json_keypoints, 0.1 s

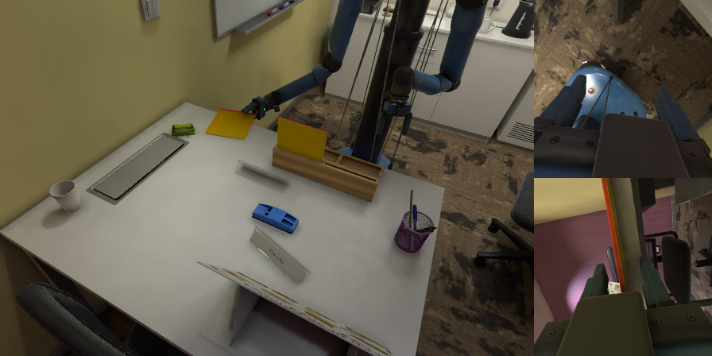R 477 -493 319, 98 -18 0, 0 0 -100, 45. L 322 135 380, 22 14 -97, 54 -84 0, 94. Base. Camera 1559 229 1144, -64 -35 -68, -51 86 3
{"right": {"points": [358.9, -472.0, 318.1, 476.9, -493.3, 350.8, 477.1, -493.2, 286.2]}, "left": {"points": [295.3, 118.5, 495.5, 352.1, 87.4, 379.5, 291.0, 183.6, 379.8]}, "base": [0.0, 0.0, 0.000]}

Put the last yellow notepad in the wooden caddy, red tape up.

{"right": {"points": [358.7, -472.8, 317.9, 476.8, -494.1, 330.6, 476.9, -494.0, 306.0]}, "left": {"points": [295.3, 118.5, 495.5, 352.2, 87.3, 379.5, 291.1, 183.6, 379.7]}, "base": [-0.1, 0.1, 0.000]}
